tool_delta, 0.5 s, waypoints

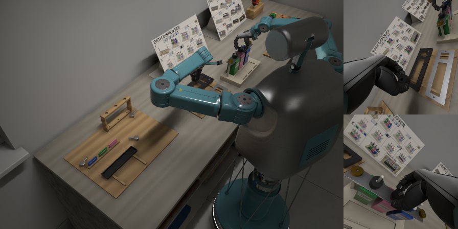R 426 972 1511, 0 100 0, -72 0 69, 35, tips 15 22 125, 24 72 125, 7 71 126. L 122 912 1155, 0 100 0, 31 0 -95, 25, tips 15 -28 124, 23 -68 125, 7 -68 125. Base. Camera 1139, 0 72 70, 100 -1 0

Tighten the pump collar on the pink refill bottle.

R500500501501499501478t500506500i500495500m500494500 L500500500500500500485t502481494i498511497m500509497 B500500500
